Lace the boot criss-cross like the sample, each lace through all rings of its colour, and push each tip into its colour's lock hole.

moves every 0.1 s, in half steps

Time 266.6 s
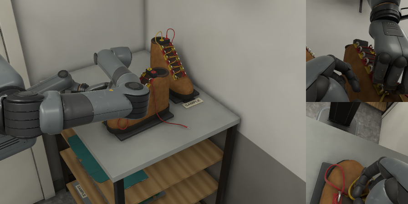C535 R473712540548587512415550484000t517538607i524552609m506545563r487542557e485646457 L462716555572547448431559459003t518468608i525440609m506456575r487459567e339706518

R493502506515504503500
R493502506515504503500
R493502506517504502500 L500502500500502500500
R494502508517504502500 L500502500
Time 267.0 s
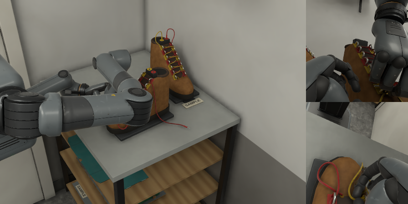C535 R471712542547586521413550493000t517538607i524552609m506545563r487542557e487648452 L462716555571547447431559459003t518468608i525440609m506456575r487459567e339706518

R496500507515504504500
R497500505511502503500
R498500500
hold
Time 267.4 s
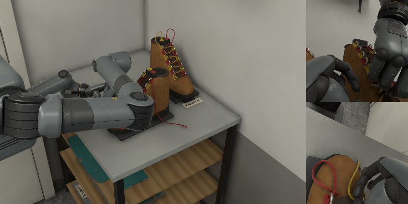C535 R471712543546585526412548497000t517538607i524552609m506545563r487542557e488649449 L462716555571547447431559459003t518468608i525440609m506456575r487459567e339706518

hold
L521482478502500500500
L541468459
L535478465
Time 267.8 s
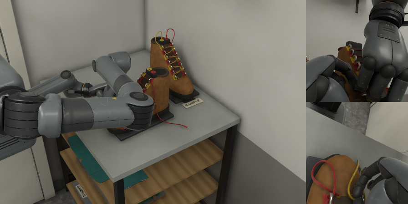C535 R471713543546585526413548497000t517538607i524552609m506545563r487542557e488649449 L467712549571547448431560460003t518468608i525440609m506456575r487459567e341706518

L516494480
L506500490
L503500495
hold
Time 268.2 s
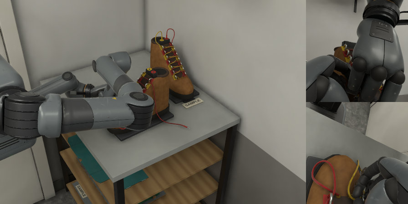C535 R470713543546585526413548497000t517538607i524552609m506545563r487542557e488649449 L469712547571547448431560460003t518468608i525440609m506456575r487459567e342706517

hold
L500500498t500497500i500502500
Lt500495500i500505500
hold
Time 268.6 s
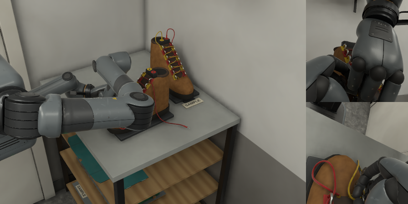C535 R471713543546585526413548497000t517538607i524552609m506545563r487542557e488649449 L469712547571547448431560460000t518464608i525443609m506456575r487459567e342706517

Lt500496500i500505500
Lt500502500i500505500
Lt500501500i500503500
Lt500498499i500501499r500500499
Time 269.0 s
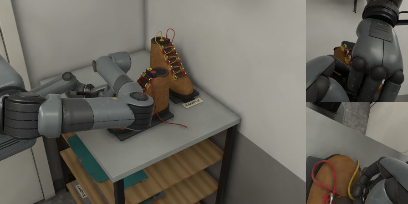C535 R471713543546585526412548497000t517538607i524552609m506545563r487542557e488649449 L469712547571547448431560460000t517465608i524448609m506456575r487459567e342706517

Lt501494497i500502497m500500497r500500497
Lt500497498i500500499
Lt500497499i500502499m500500497r500500497
Lm500500497r500500497
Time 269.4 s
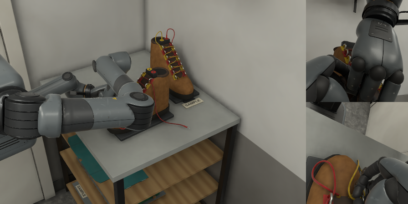C535 R471713543546585526412548497000t517538607i524552609m506545563r487542557e488649449 L469712547571547448431560460000t517462607i524447608m506456571r487459563e342706517

Lm500500497r500500497
Lm500500497r500500497
Lt501497499i500503499m500500497r500499498
Lr500499498
Rt501506497r500501499 Lm500499498
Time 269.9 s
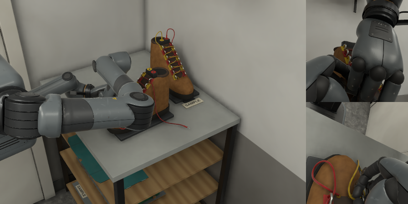C535 R471713543546585526412548497000t517538607i524552609m506545563r487542557e488649449 L469712547571547448431560460000t518462607i524447609m506456567r487458559e342706517

Rt501504498i500496497m500499503r500500502 Lt501496498m500499498r500499498
Rt501500500i500501499m500498507r500499505 Li500504498
Rt500498501i500505500m500500506r500498509
Rt500497501m500499508r500498507 Lm500500499
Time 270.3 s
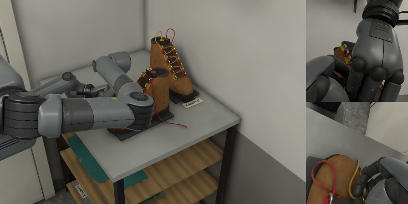C535 R470713543546585526412548497000t517537607i525556609m506544570r487541564e488649449 L469712547571547448431560460000t518462607i524448609m506455565r487458558e342706517

Ri500504500m500500506r500499505 Lr500500499
Rt500499500i500501500 Lm500500499
R500498498
R499494494t500497500i500502500 Lt501496498i500504497m500500499
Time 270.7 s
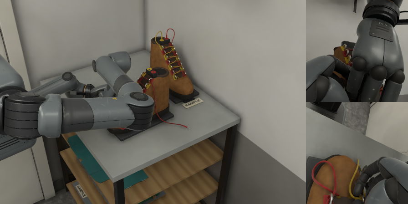C535 R470712543546585526413548497000t517536608i525557609m506543575r487540567e488649449 L469712547571547448431560460000t518462607i524448609m506455564r486458557e342706517

R498490484i500503500 L500500500500498502500
R500488473502502501500 L498500500501494506500i500505497
R509486463511506510500 L496500501502486516500t501495498
R518484455517510520500e523502416 L496498501505476528500
